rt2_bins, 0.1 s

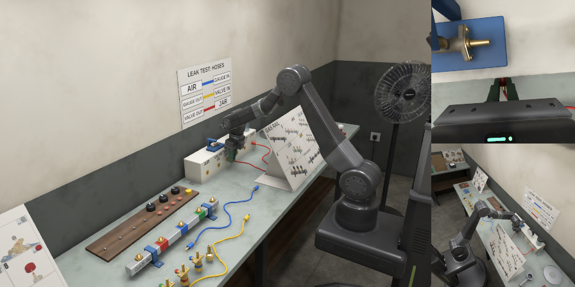R 671 -85 53, 21 0 -98, 0 -100 0, 13. Base. Camera -152 1133 742, 56 -74 -38, -81 -59 -5

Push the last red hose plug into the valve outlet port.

0 131 128 128 128 128 128 255 128 128 128
